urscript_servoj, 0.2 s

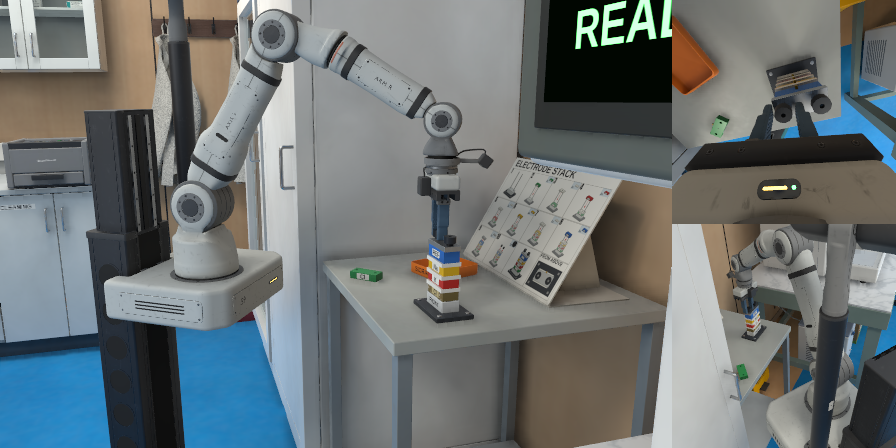R joints -5 24 99 0 58 161, 585 43 161, -1 0 -100, 41 -91 0, 32. Torso joints 484. Base. Camera 776 -1106 430, -33 92 -21, 94 34 -2
servoj([-0.0835, 0.4192, 1.7260, -0.0045, 1.0052, 2.8025])
rq_move(182)
set_torso([0.484])
set_base([0.000, 0.000, 0.0000])

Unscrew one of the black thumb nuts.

servoj([-0.0820, 0.4207, 1.7247, -0.0026, 1.0057, 2.9222])
rq_move(221)
set_base([0.000, 0.000, 0.0005])
